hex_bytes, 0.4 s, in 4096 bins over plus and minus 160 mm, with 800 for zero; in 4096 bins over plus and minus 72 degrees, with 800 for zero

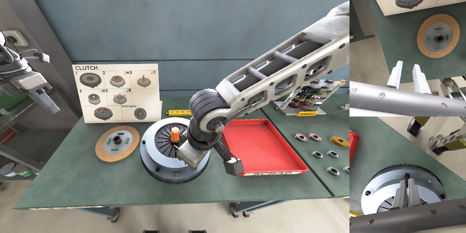R 61 349 154, 0 100 0, -67 -1 -74, 5. L -419 257 298, 0 100 0, 94 0 -34, 24. Base. Head 0 45. Camera 490, 0 71 71, 100 0 0

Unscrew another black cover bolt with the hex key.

7FF7FF7AF804805834FF2800800800800800800C8D800800800800800
